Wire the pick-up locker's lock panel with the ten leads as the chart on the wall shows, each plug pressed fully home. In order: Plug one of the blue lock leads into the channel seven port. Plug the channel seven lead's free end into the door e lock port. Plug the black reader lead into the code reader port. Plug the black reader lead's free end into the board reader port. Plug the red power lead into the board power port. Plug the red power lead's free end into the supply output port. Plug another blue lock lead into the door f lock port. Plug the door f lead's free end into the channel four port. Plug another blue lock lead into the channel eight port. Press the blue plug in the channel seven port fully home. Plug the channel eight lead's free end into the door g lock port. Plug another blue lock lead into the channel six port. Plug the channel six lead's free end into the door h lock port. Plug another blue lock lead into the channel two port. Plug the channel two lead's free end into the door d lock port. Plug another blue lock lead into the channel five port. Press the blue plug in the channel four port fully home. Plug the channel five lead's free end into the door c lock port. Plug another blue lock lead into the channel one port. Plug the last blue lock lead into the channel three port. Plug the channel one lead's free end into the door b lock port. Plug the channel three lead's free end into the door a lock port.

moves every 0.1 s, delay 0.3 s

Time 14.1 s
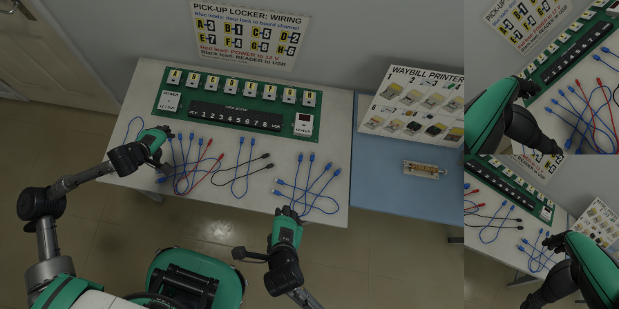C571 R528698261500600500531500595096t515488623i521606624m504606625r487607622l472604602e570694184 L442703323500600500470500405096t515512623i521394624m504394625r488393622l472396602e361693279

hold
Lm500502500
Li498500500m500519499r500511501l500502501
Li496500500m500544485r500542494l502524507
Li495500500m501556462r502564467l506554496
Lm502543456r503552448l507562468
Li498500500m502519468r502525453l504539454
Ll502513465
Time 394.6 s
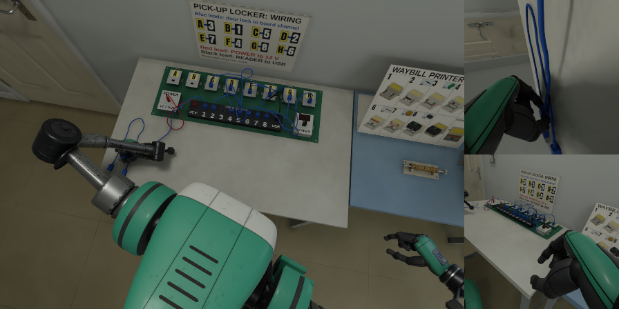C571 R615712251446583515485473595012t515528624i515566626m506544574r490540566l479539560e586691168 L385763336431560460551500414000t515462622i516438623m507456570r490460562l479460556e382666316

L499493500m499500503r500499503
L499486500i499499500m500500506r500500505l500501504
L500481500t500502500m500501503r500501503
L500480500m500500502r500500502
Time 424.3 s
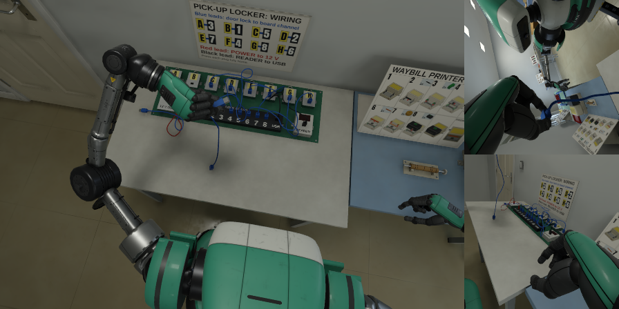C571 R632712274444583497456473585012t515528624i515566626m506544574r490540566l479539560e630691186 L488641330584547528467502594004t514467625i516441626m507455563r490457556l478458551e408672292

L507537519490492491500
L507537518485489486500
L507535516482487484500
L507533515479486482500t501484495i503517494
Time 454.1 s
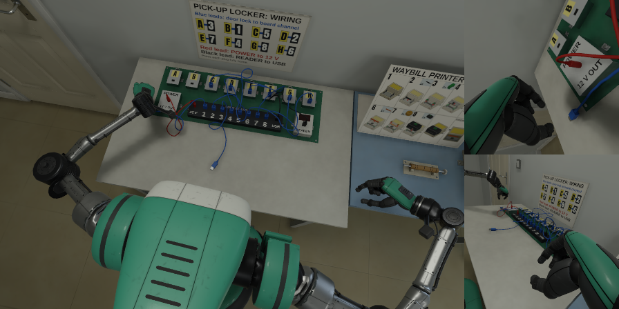C571 R600712288444583500460473588012t515528624i515566626m506544574r490540566l479539560e594691200 L406742389448585508484499401017t515476625i515431626m506457574r490460566l478461559e364698304

L498505500500500499500
hold
hold
L497508501
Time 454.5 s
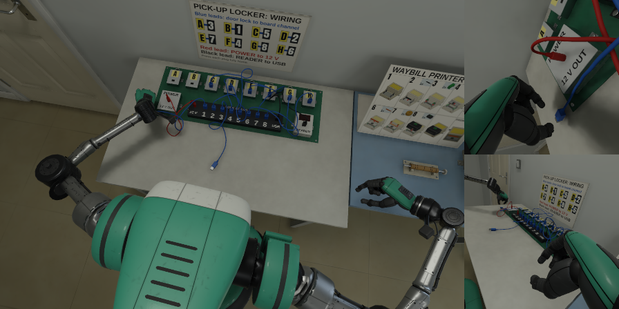C571 R600712288444583500460473588012t515528624i515566626m506544574r490540566l479539560e594691200 L404751390448585509484500401017t515476625i515431626m506457574r490460566l478461559e364701303

L494516502501500501500
L493521503
L494520502500501502500
L495516502
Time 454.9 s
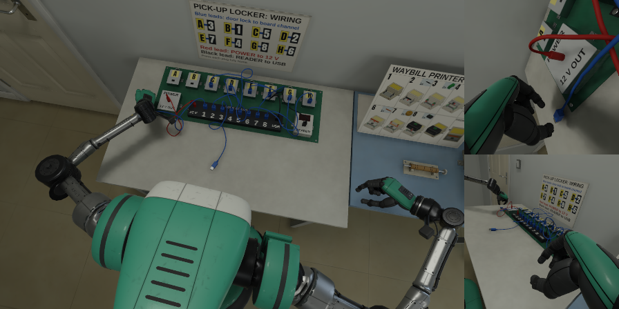C571 R600712288444583500460473588012t515528624i515566626m506544574r490540566l479539560e594691200 L403754390448585509484500401017t515476625i515431626m506457574r490460566l478461559e364701303

L496512501500500500500e500498501
Le499497500
L499501500
hold
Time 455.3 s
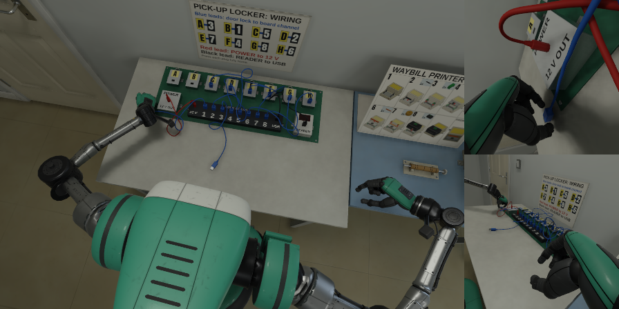C571 R600712288444583500460473588012t515528624i515566626m506544574r490540566l479539560e594691200 L401761391447584509483500401017t515476625i515431626m506457574r490460566l478461559e364703303

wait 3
Lt500493500i500506500
hold
Li500507500
Lt500495500i501507500
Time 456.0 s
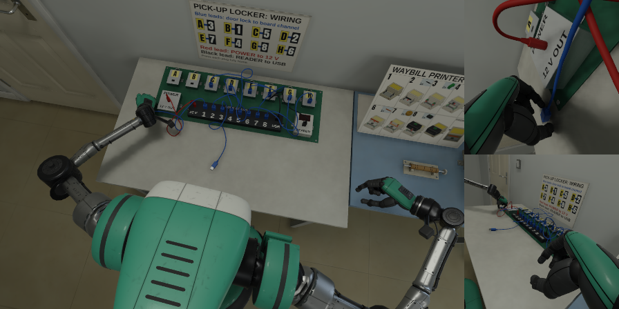C571 R600712288444583500460473588012t515528624i515566626m506544574r490540566l479539560e594691200 L401762391447584509483500401017t515476625i515431626m506457574r490460566l478461559e364702303

Lt500495500i501507500
Lt500495500i501507500
Lt501495498i501507498
Lt501485495i502516494m500500498r500500498l501500498
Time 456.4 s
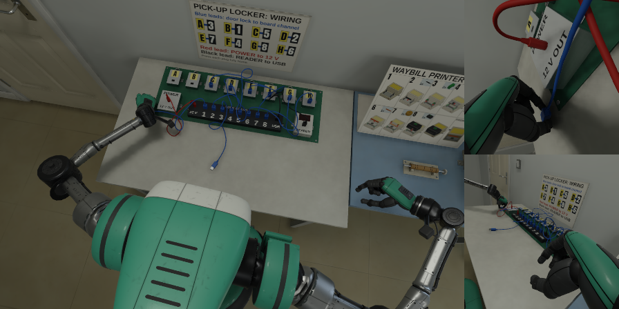C571 R600712288444583500460473588012t515528624i515566626m506544574r490540566l479539560e594691200 L401762391447584509483500401006t515469625i515438626m506457574r490460566l478461559e364702303

Lt503476490i504524489m500500497r500500497
Lt503473489i505525488m500500497l501499497
Lt503472489i505525488m500500497r500500497
Lt503473489m500500497r500500497l501500498
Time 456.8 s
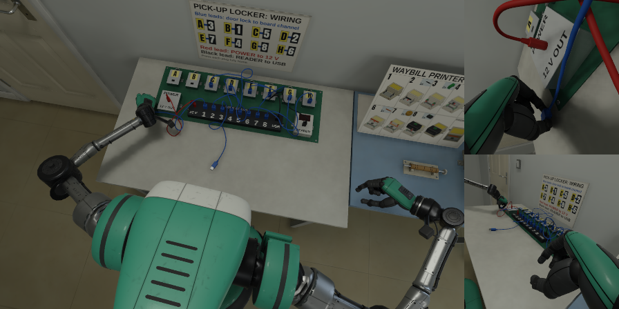C571 R600712288444583500460473588012t515528624i515566626m506544574r490540566l479539560e594691200 L401762391447584509483500401003t515468625i516442626m506457573r490460565l479461558e364702303

Li505526488m500500497l500500498
Lm500500497r500500497l500500498
hold
L500494500m500500497r500499497l500499498
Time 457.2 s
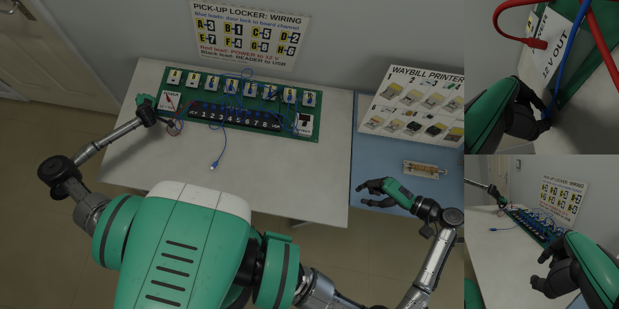C571 R600712288444583500460473588012t515528624i515566626m506544574r490540566l479539560e594691200 L401762391447584509483500401002t515467624i516442626m506457569r490460561l479460556e364702303

L500483500
L503471501501498499500
L508462501503496496500m500499498r499499498l500499498
L513456502506492492500
L516454503508488488500
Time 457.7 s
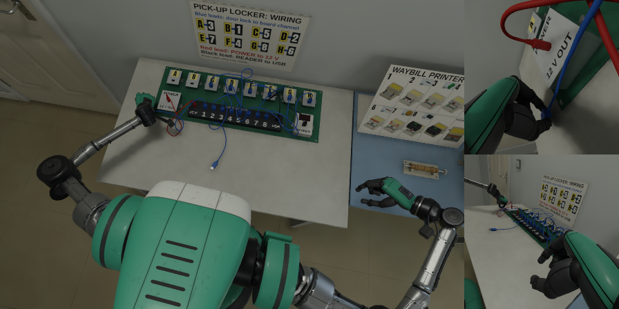C571 R600712288444583500460473588012t515528624i515566626m506544574r490540566l479539560e594691200 L401757391447584509484500401003t515467624i516442626m506456565r490459558l479459553e364701303

L520456505510485486500m500499499r500498499
L524461505510483484500
L528468506511482484500
L532475506512482483500e519504520
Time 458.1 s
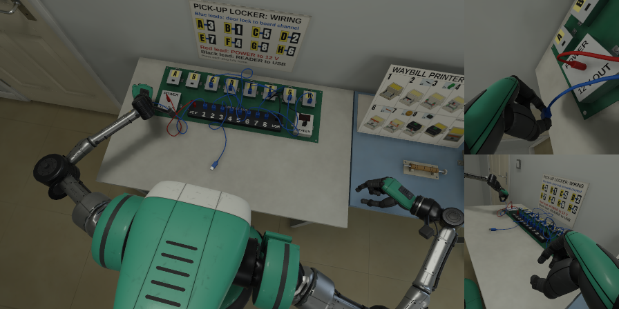C571 R600712288444583500460473588012t515528624i515566626m506544574r490540566l479539560e594691200 L407740392457590511497511401003t515467624i516442626m507455564r490458556l478458551e365699305

L535481506512482483500e521506520
L536486506512481482500e525509520
L536490507512481482500e528511520
L536495506512481482500
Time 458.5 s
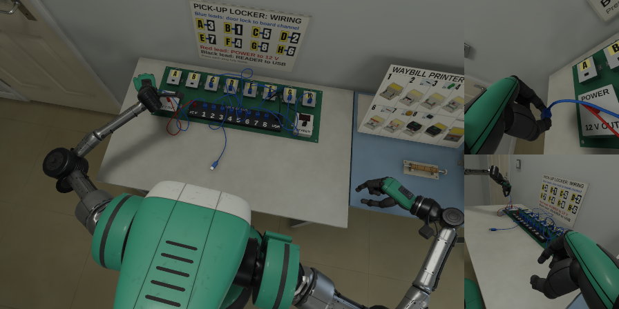C571 R600712288444583500460473588012t515528624i515566626m506544574r490540566l479539560e594691200 L419728395476595518526525407003t515467624i516442626m507455563r490457556l478458551e372701312

L537497506513481483500
L538498507513481482500
L539500507513481482500
L538502507512481482500
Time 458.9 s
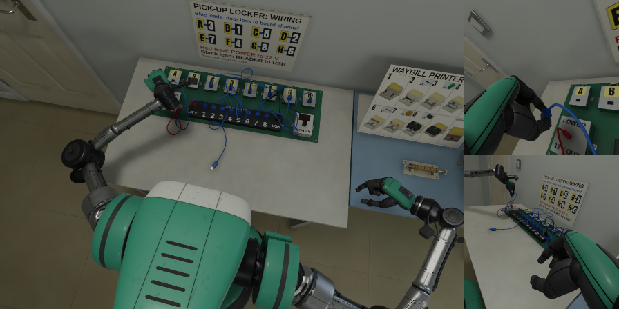C571 R600712288444583500460473588012t515528624i515566626m506544574r490540566l479539560e594691200 L435724398493595531557529423003t515467624i516442626m507455563r490457556l478458551e384706320

L538504509512482483500e541511512
L538506513512482483500e543509510
L530511519512482483500e540509506
L515518525512483484500
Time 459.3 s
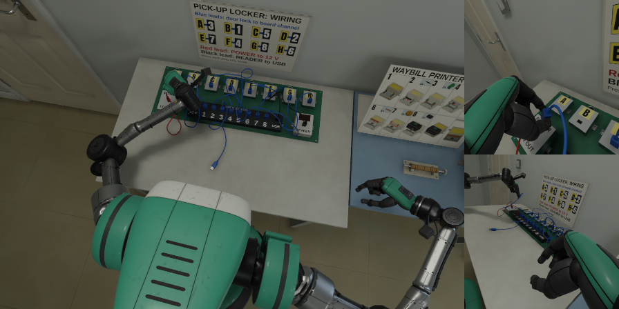C571 R600712288444583500460473588012t515528624i515566626m506544574r490540566l479539560e594691200 L449724402505589546579525444003t514467624i516442626m507455563r490457556l478458551e396711325

L497524528511484485500
L481528528510486486500t505474489
L474531524508489489500
L476533518505494494500
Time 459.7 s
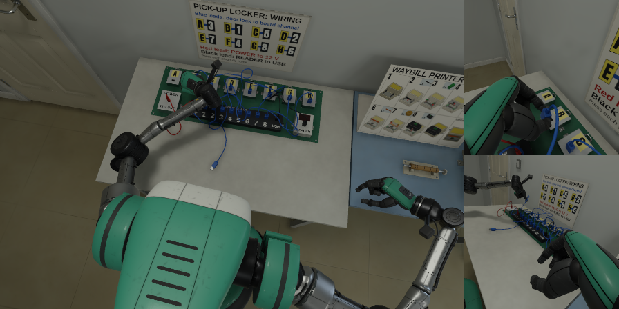C571 R601712288444583500460473588012t515528624i515566626m506544574r490540566l479539560e594691200 L461730412510576564596510473003t514467624i516442626m507455563r490457556l478458551e413716327

L484532512
L491527506e496505496
L496518502
L498508500
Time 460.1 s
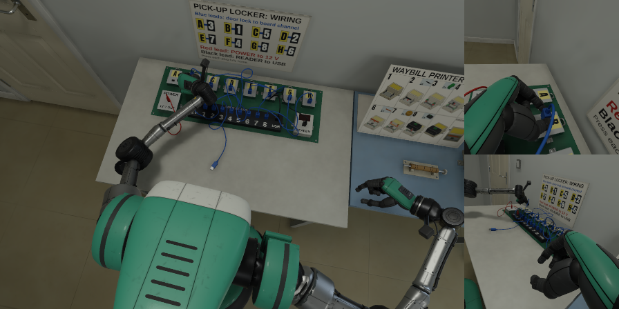C571 R600712288444583500460473588012t515528624i515566626m506544574r490540566l479539560e594691200 L453742421510568572599499486003t515467624i516442626m507455563r490457556l478458551e413721324

L499502500
hold
hold
hold
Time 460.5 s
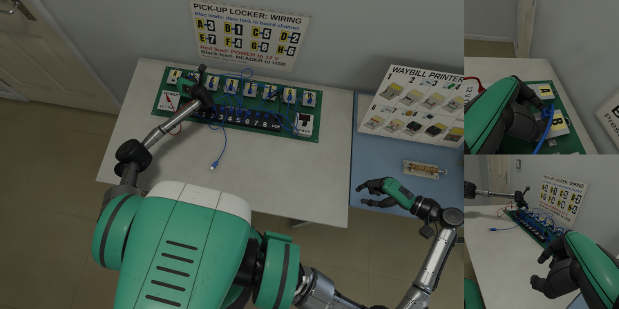C571 R600712288444583500460473588012t515528624i515566626m506544574r490540566l479539560e594691200 L451749422511568572599500486003t515467624i516442626m507455563r490457556l478458551e412722324

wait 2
L502503499498498499500
L504505498497497499500
L504507498
L501507500
L498506500
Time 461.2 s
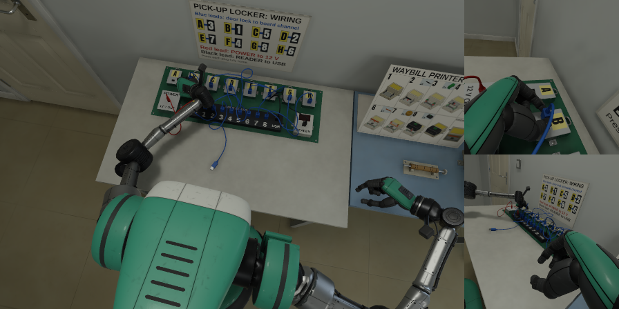C571 R600712288444583500460473588012t515528624i515566626m506544574r490540566l479539560e594691200 L452750422510570571599498488003t515467624i516442626m507455563r490457556l478458551e414722324

L496502501
L494500502
L492500503
L491500502
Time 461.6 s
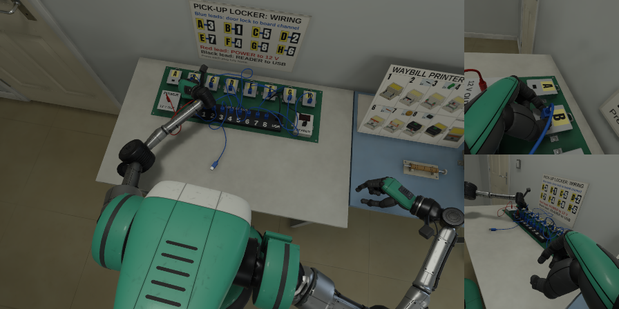C571 R600712288444583500460473588012t515528624i515566626m506544574r490540566l479539560e594691200 L451752422509570571599498489003t515467624i516442626m507455563r490457556l478458551e414722324

L492500502
hold
L499499500
L503498499
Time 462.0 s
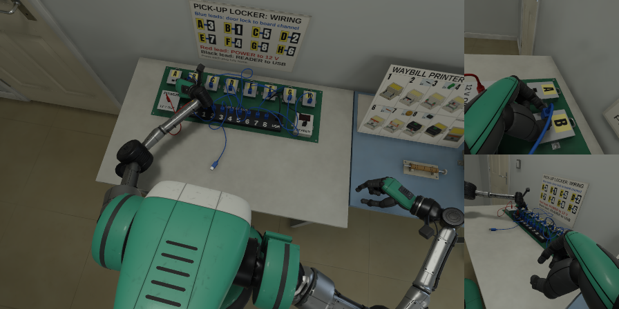C571 R600712288444583500460473588012t515528624i515566626m506544574r490540566l479539560e594691200 L448752423509570571599498489003t515467624i516442626m507455563r490457556l478458551e412722324

L506498498
L508498498
L506498498
L503498499
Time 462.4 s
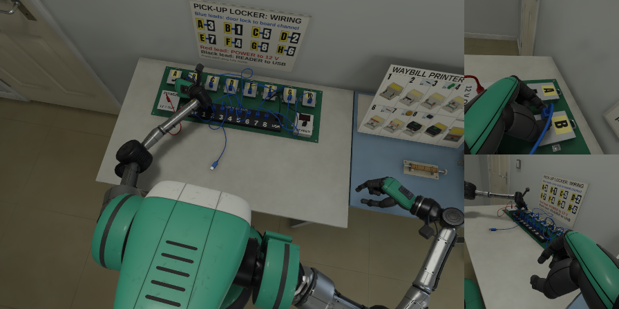C571 R600712288444583500460473588012t515528624i515566626m506544574r490540566l479539560e594691200 L449752423509570571599498488003t515467624i516442626m507455563r490457556l478458551e413722324

L501499499
hold
hold
hold
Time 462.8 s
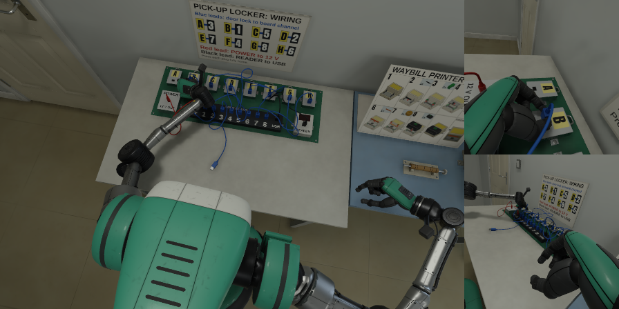C571 R600712288444583500460473588012t515528624i515566626m506544574r490540566l479539560e594691200 L451751422509570571599498489003t515467624i516442626m507455563r490457556l478458551e414722324

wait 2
L501499501500500501500
L503499501
L503500500
L501502500
L499502500
L497501499
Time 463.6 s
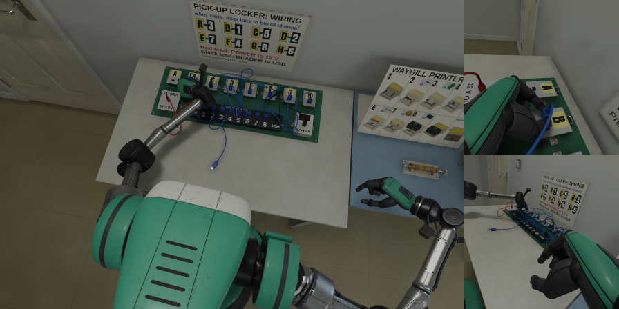C571 R600712288444583500460473588012t515528624i515566626m506544574r490540566l479539560e594691200 L451751422509570571599499489003t515467624i516442626m507455563r490457556l478458551e415722324

L493500498
L489500497
L487500497
L488499497
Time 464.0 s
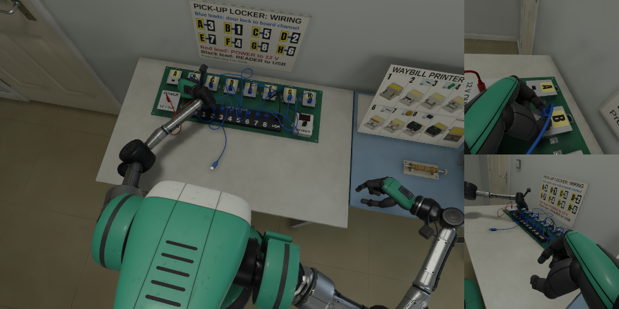C571 R600712288444583500460473588012t515528624i515566626m506544574r490540566l479539560e594691200 L451752422509570571599499488003t515467624i516442626m507455563r490457556l478458551e414722324

L493499498
hold
L506499501e504496504
L511498503
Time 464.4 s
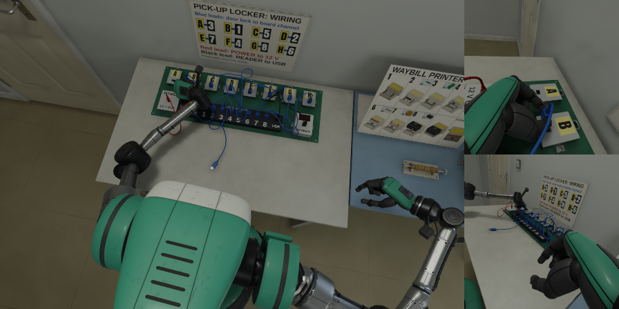C571 R600712288444583500460473588012t515528624i515566626m506544574r490540566l479539560e594691200 L446752421509570571599499488003t515467624i516442626m507455563r490457556l478458551e410723322

L512498503
L510498502
L505499501
Lt503474490
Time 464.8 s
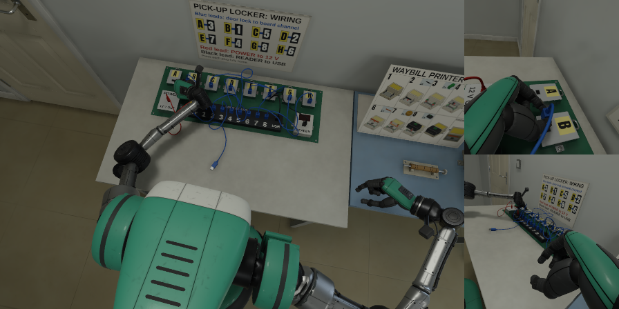C571 R600712288444583500460473588012t515528624i515566626m506544574r490540566l479539560e594691200 L449752422509570571599499489003t515467624i516442626m507455563r490457556l478458551e412722324

hold
L500500500
hold
hold
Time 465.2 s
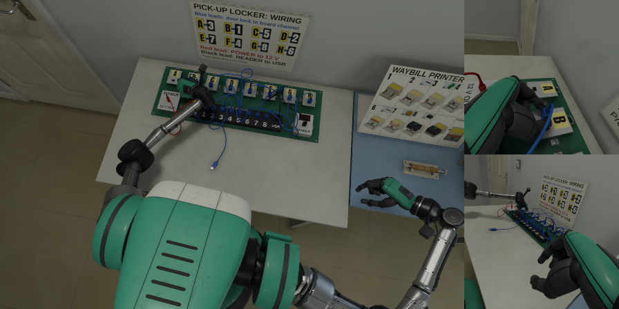C571 R600712288444583500460473588012t515528624i515566626m506544574r490540566l479539560e594691200 L451751422509570571599499489003t515467624i516442626m507455563r490457556l478458551e414722324

hold
hold
hold
hold
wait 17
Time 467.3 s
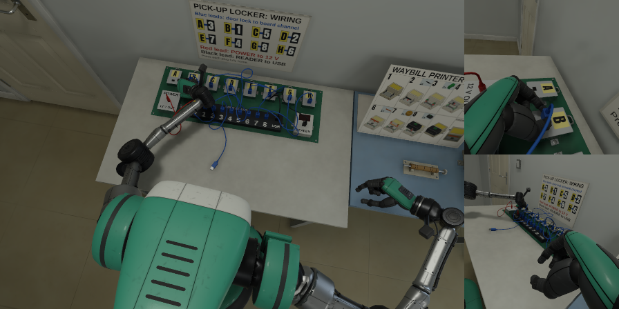C571 R600712288444583500460473588012t515528624i515566626m506544574r490540566l479539560e594691200 L451751422509570571599499489004t515467624i516442626m507455563r490457556l478458551e414722324

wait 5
L500500500499500499500
hold
L500502500500500499500
L499504499
L499505499
L500505500
L500504500
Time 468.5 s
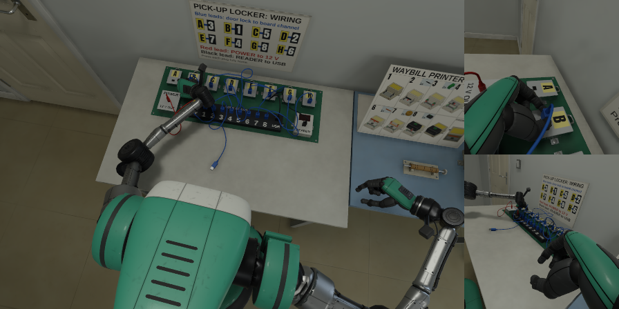C571 R600712288444583500460473588012t515528624i515566626m506544574r490540566l479539560e594691200 L451752422510570570599498488004t515467624i516442626m507455563r490457556l478458551e414722324

hold
hold
hold
L501503500499499500500t504467486i506532484
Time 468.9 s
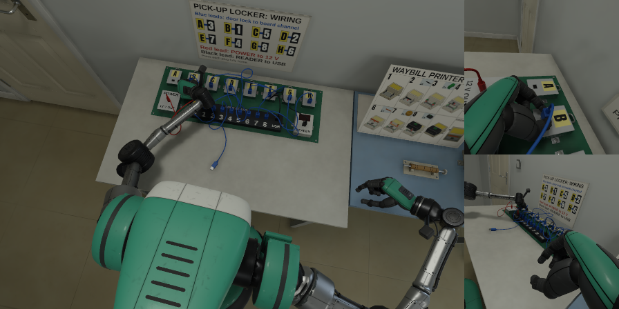C571 R600712288444583500460473588012t515528624i515566626m506544574r490540566l479539560e594691200 L451753422510570571599498489004t515467624i516442626m507455563r490457556l478458551e414723324

L501504500t504466485i507533483
L502506500t504466484i507533482
L503509500t504466484i507534482
L503509500
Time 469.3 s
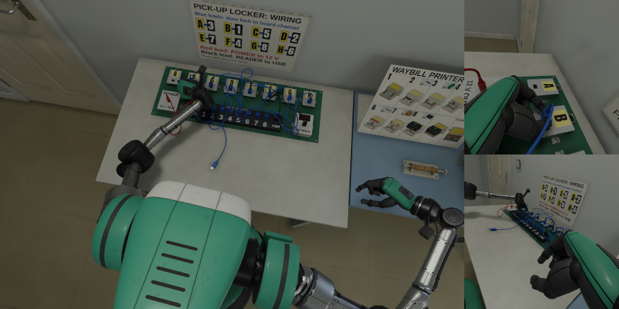C571 R600712288444583500460473588012t515528624i515566626m506544574r490540566l479539560e594691200 L451753422509570571599498489003t515466624i516442626m507455563r490457556l478458551e415722324

L504511499
L504513499
L504514500
L505514500
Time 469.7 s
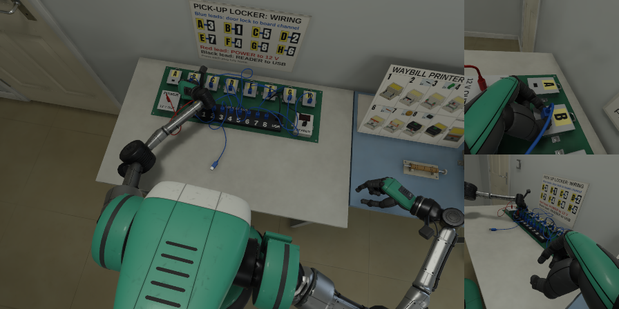C571 R600712288444583500460473588012t515528624i515566626m506544574r490540566l479539560e594691200 L451754422509570571599498490003t515466624i516442626m507455563r490457556l478458551e415723324

L505512500
hold
hold
hold
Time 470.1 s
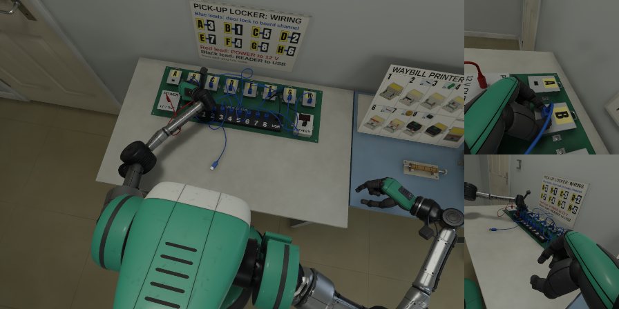C571 R600712287444583500460473587012t515528624i515566626m506544574r490540566l479539560e594691200 L451756422508570571599498490002t516465624i516441626m507455563r490457556l478458551e416723323

L502507500
L500502501
L500500501
L501498501
